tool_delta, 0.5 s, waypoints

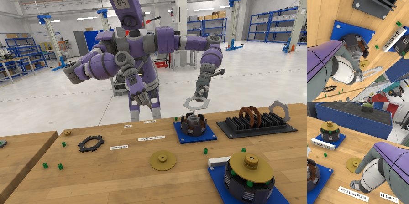R -40 273 580, 37 93 2, 7 0 -100, 9, tips 15 29 124, 15 64 126, 6 44 74, -10 40 66. L 185 282 634, -50 -15 -86, 9 -99 11, 0, tips 15 -41 125, 17 -55 125, 6 -45 63, -10 -43 56. Base. Camera 440, -4 41 91, 100 9 0

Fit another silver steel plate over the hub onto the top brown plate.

R500500500500500500499t500500500i500501500m500500500r500500501 L488446497492504496500t502489497i501510496r500501500 B500500500
